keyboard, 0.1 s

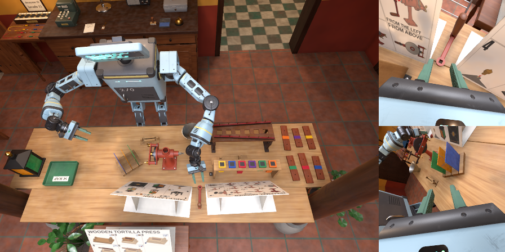R -715 1212 670, 80 58 -14, -51 53 -68, 40. L -10 1372 421, 14 78 -61, -98 0 -22, 42. Base. Camera 1454, -4 86 51, 100 5 0

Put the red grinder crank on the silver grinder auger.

L> d1 f10 s4
